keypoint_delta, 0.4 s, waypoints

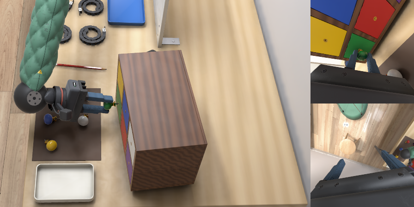R -582 822 759, 0 100 0, 79 0 61, 110. L -17 1150 851, 94 31 18, -25 93 -26, 28. Camera 1222, 8 80 60, 99 -10 0

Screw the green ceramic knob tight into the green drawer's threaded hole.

R500501500500499499500499499 L500500500490513527509488470
